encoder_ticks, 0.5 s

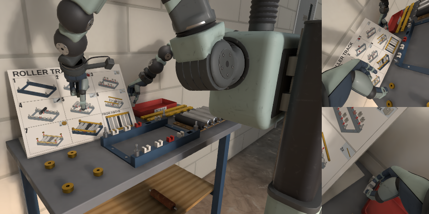R joints 107 14 57 80 35 5 -23, 621 -12 93, -4 26 -97, 99 14 0, 12, tips 13 22 104, 13 55 105, 6 37 57, -8 34 51. L joints 170 18 -38 129 -27 -15 -56, 400 337 192, 0 -1 -100, -91 42 0, 29, tips 13 -11 104, 12 -67 105, 5 -37 62, -8 -34 55. Torso joints 712. Base. Camera -191 614 375, 67 -68 -29, -71 -71 2
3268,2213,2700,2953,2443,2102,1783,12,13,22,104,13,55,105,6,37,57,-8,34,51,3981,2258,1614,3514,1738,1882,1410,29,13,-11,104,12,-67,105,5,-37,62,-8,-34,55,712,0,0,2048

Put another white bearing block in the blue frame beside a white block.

3370,2379,2714,3236,2391,2016,1585,0,14,27,103,14,50,103,6,37,54,-8,35,48,3980,2258,1615,3513,1738,1882,1411,29,13,-10,105,12,-67,105,5,-37,61,-8,-34,54,712,0,0,2048
